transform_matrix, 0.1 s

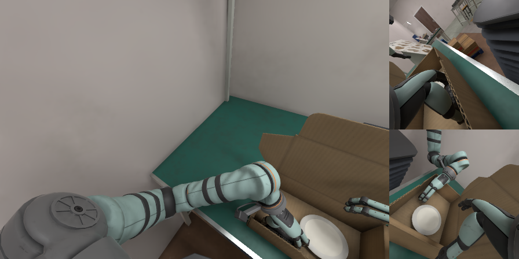R 415 -204 904, 3 10 -99, 30 95 11, 81, tips 13 -26 93, 18 104 94, 3 105 95. L 348 -48 798, 0 0 -100, 9 100 0, 71, tips 12 1 105, 18 -82 105, 3 -83 105. Base. Head 34 35. Camera 168 47 1312, 56 46 -69, 54 -83 -11
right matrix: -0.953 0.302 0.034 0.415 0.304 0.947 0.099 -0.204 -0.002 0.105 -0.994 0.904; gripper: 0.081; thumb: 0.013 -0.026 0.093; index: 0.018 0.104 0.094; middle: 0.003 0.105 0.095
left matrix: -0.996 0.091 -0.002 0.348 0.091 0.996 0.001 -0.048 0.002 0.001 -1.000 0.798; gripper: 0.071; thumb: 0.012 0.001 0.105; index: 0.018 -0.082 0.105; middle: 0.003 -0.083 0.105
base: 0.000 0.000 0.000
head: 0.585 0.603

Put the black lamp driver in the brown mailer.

right gripper: 0.080; index: 0.018 0.105 0.094
left matrix: -0.996 0.091 -0.002 0.349 0.091 0.996 0.001 -0.048 0.002 0.001 -1.000 0.798; gripper: 0.056; thumb: 0.012 -0.011 0.106; index: 0.018 -0.076 0.106; middle: 0.003 -0.079 0.105
head: 0.584 0.603
